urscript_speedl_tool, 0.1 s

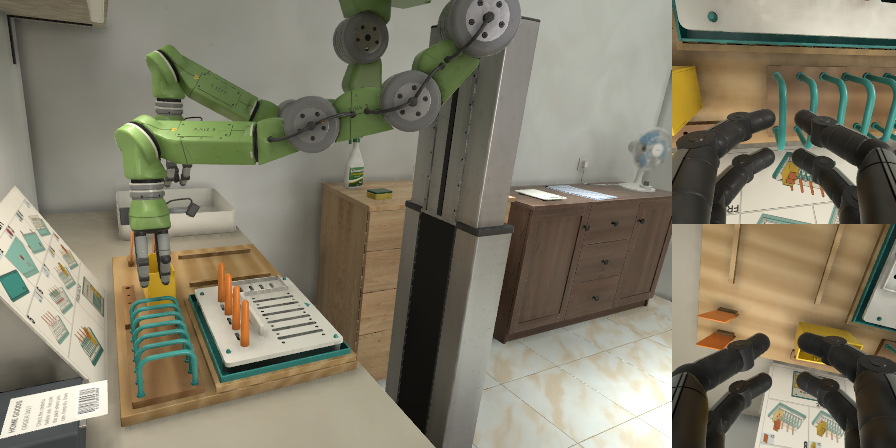R -376 223 1040, 0 100 0, 67 0 -75, 21, tips 19 -18 147, 18 19 146, -18 18 147, -18 -19 146. L -321 357 776, 8 99 -13, 44 -15 -88, 14, tips 18 15 147, 18 -15 147, -18 -15 147, -18 15 147. Base. Camera 1274, 2 28 96, 100 -7 0

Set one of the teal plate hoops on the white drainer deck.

speedl(in_tool([0.000, 0.000, 0.000, 0.00, 0.00, 0.00]), a=5) # right
rq_move(212) # right
set_thumb([0.000, 0.000, 0.000]) # right
set_index([0.000, 0.000, 0.000]) # right
set_middle([0.000, 0.000, 0.000]) # right
set_ring([0.000, 0.000, 0.000]) # right
speedl(in_tool([-0.002, 0.001, 0.013, 0.00, 0.00, 0.00]), a=5) # left
rq_move(226) # left
set_thumb([0.000, 0.000, 0.000]) # left
set_index([0.000, 0.000, 0.000]) # left
set_middle([0.000, 0.000, 0.000]) # left
set_ring([0.000, 0.000, 0.000]) # left
set_base([0.000, 0.000, 0.00])
